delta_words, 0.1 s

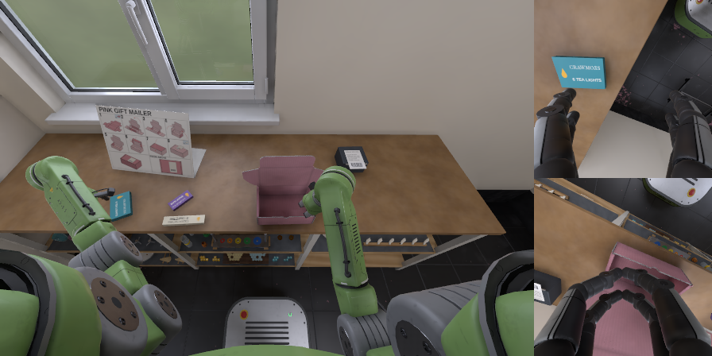R 155 630 326, 0 96 29, -90 12 -41, 0, tips 19 -7 146, 18 6 147, -18 5 146, -18 -8 146. L -595 674 310, -16 99 -2, 40 4 -91, 126, tips 19 74 147, 18 -74 147, -18 -74 146, -18 74 146. Base. Head 0 54. Camera 1602, 0 81 58, 100 0 0

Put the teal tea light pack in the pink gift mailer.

R right 0 open 1t500502499i500496498m500496498r500504498 L right 0t500500500i500501500m500500500r500499500 B539521500
